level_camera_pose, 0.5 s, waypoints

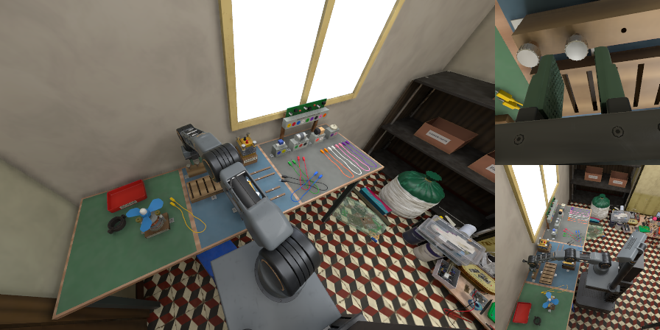R -278 648 614, -3 100 6, 91 0 42, 31. Base. Camera 763, 0 75 67, 100 0 0
R430662403497600506591500542031 B500500500

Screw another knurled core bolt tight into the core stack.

R430669406
